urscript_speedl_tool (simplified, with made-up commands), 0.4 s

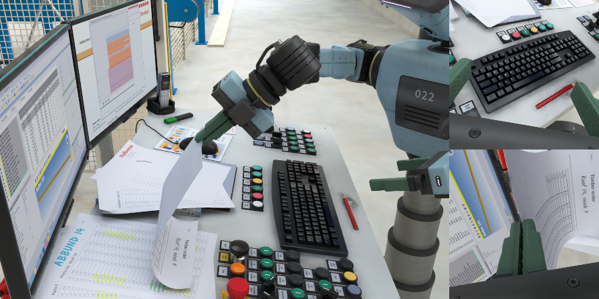R -41 336 748, -74 67 5, 67 74 -4, 1. L 313 416 752, -69 40 61, 68 6 73, 110. Camera 578, 0 43 90, 100 1 0

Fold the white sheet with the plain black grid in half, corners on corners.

right: speedl(in_tool([0.000, 0.041, 0.037, 0.00, 0.00, 0.00]), a=5)
right: rq_move(255)
left: speedl(in_tool([-0.050, 0.003, 0.022, 0.00, 0.00, 0.00]), a=5)
left: rq_move(0)
